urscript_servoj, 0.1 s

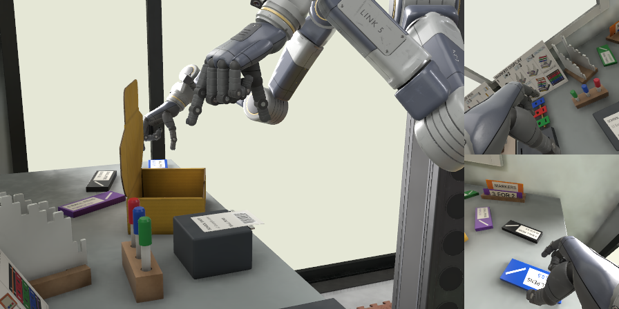R joints 33 36 28 62 29 -90 -42, 499 -442 70, 3 47 -88, 100 -6 0, 46, tips 15 5 124, 15 89 125, 6 43 74, -10 41 66, -21 40 59. L joints 70 58 -54 117 46 -101 32, 452 338 296, 4 -3 -100, -97 -25 -3, 72, tips 15 12 123, 15 -105 124, 6 -43 75, -10 -40 66, -21 -39 60. Torso joints 586. Base. Camera 614 1130 444, -20 -95 -25, -98 20 0
servoj([0.5719, 0.6314, 0.4908, 1.0849, 0.5032, -1.5783, -0.7349]) # right
rq_move(133) # right
set_thumb([0.015, 0.005, 0.124]) # right
set_index([0.015, 0.089, 0.125]) # right
set_middle([0.006, 0.043, 0.074]) # right
set_ring([-0.010, 0.041, 0.066]) # right
set_little([-0.021, 0.040, 0.059]) # right
servoj([1.2288, 1.0159, -0.9403, 2.0491, 0.8061, -1.7569, 0.5649]) # left
rq_move(64) # left
set_thumb([0.015, 0.012, 0.123]) # left
set_index([0.015, -0.105, 0.124]) # left
set_middle([0.006, -0.043, 0.075]) # left
set_ring([-0.010, -0.040, 0.066]) # left
set_little([-0.021, -0.039, 0.060]) # left
set_torso([0.586])
set_base([0.000, 0.000, 0.0000])

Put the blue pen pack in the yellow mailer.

servoj([0.5772, 0.6346, 0.4885, 1.0690, 0.4983, -1.5668, -0.7432]) # right
rq_move(132) # right
set_middle([0.006, 0.043, 0.073]) # right
set_index([0.016, -0.106, 0.124]) # left
set_base([0.000, 0.000, 0.0002])
